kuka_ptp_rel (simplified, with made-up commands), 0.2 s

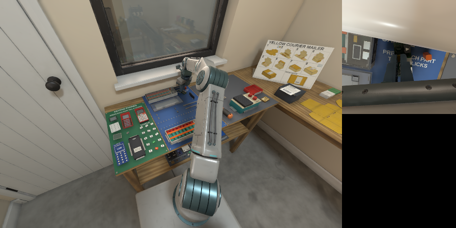R joints 36 53 26 61 -15 60 -35, 707 -245 22, 20 7 -98, 35 -94 1, 5. Torso joints 356. Base. Camera -2 121 585, 64 -25 -72, -37 -93 0

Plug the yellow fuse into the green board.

PTP_REL {A1 0.18, A2 -0.30, A3 0.05, A4 0.68, A5 0.04, A6 -0.54, A7 0.00}
GRIP(19.8)
